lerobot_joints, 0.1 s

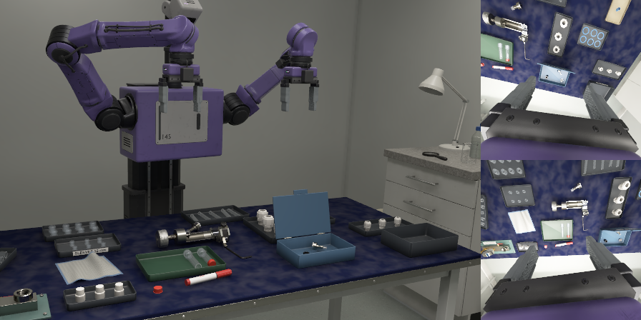R joints 152 38 62 105 99 115 -162, 400 -140 434, 0 0 -100, 0 100 0, 94. L joints 150 42 53 93 -9 -120 77, 471 233 436, 2 1 -100, 5 100 1, 94. Torso joints 734. Base. Camera 1720 -790 581, -82 53 -20, 54 84 4
{"right_j1.pos": 151.7, "right_j2.pos": 38.2, "right_j3.pos": 61.8, "right_j4.pos": 104.8, "right_j5.pos": 99.1, "right_j6.pos": 115.3, "right_j7.pos": -162.1, "right_grip.pos": 100, "left_j1.pos": 150.5, "left_j2.pos": 42.0, "left_j3.pos": 52.9, "left_j4.pos": 93.2, "left_j5.pos": -8.7, "left_j6.pos": -119.9, "left_j7.pos": 77.1, "left_grip.pos": 100, "t1.pos": 733.5, "forward.pos": 0.0, "left.pos": 0.0, "turn_left.pos": 0.0}

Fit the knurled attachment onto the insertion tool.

{"right_j1.pos": 151.6, "right_j2.pos": 38.1, "right_j3.pos": 61.8, "right_j4.pos": 104.7, "right_j5.pos": 99.1, "right_j6.pos": 115.3, "right_j7.pos": -162.2, "right_grip.pos": 100, "left_j1.pos": 140.5, "left_j2.pos": 38.5, "left_j3.pos": 60.9, "left_j4.pos": 83.0, "left_j5.pos": -16.1, "left_j6.pos": -121.2, "left_j7.pos": 62.6, "left_grip.pos": 100, "t1.pos": 733.5, "forward.pos": 0.0, "left.pos": 0.0, "turn_left.pos": 0.0}
